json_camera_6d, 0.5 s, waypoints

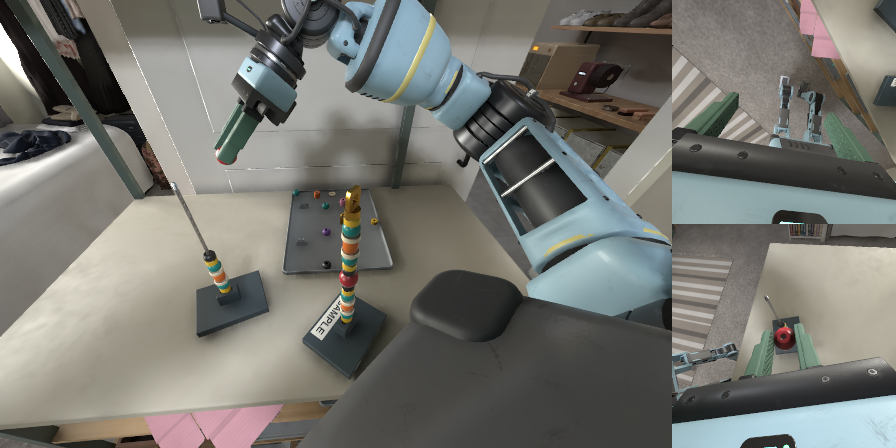R -159 -108 349, -61 75 24, -45 -58 68, 27. L -267 174 66, 0 76 65, 73 -44 52, 110. Base. Head -43 40. Camera 462, 0 -76 -65
{"right": {"position": [-0.159, -0.108, 0.349], "rotation": [-0.652, -0.306, -0.693, -0.448, -0.582, 0.679], "gripper": 0.027}, "left": {"position": [-0.267, 0.174, 0.066], "rotation": [-0.679, -0.474, 0.560, 0.734, -0.439, 0.519], "gripper": 0.110}, "base": [0.000, 0.000, 0.000], "head": [-0.747, 0.704]}

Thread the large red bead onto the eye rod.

{"right": {"position": [-0.207, -0.079, 0.312], "rotation": [-0.648, -0.305, -0.698, -0.458, -0.576, 0.677], "gripper": 0.022}, "left": {"position": [-0.267, 0.174, 0.066], "rotation": [-0.679, -0.474, 0.560, 0.734, -0.439, 0.518], "gripper": 0.110}, "base": [0.000, 0.000, 0.000], "head": [-0.744, 0.704]}
